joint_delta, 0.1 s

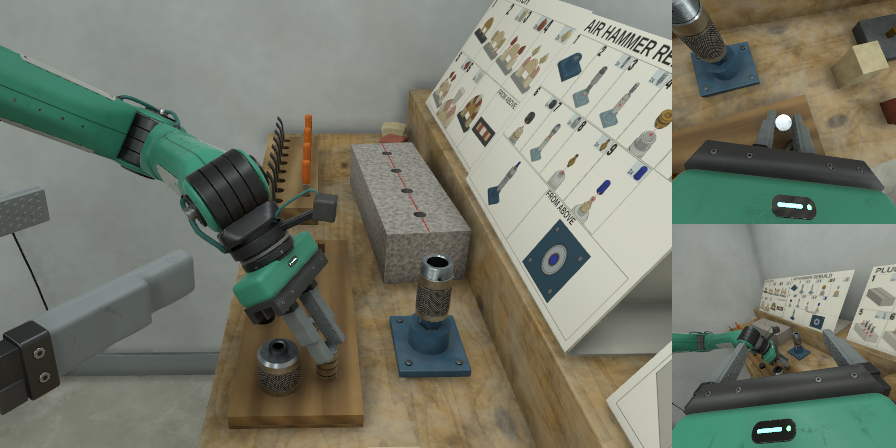R joints 14 21 4 143 -111 69 -11, 470 -142 352, 58 81 -7, 81 -59 0, 110. L joints 45 36 -61 113 -144 74 39, 599 100 70, 52 -25 -82, -44 -90 0, 24. Torso joints 692. Base. Camera 587 -391 498, 4 88 -48, 100 -3 1

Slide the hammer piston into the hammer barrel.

L503500502503503505500476 B500500500
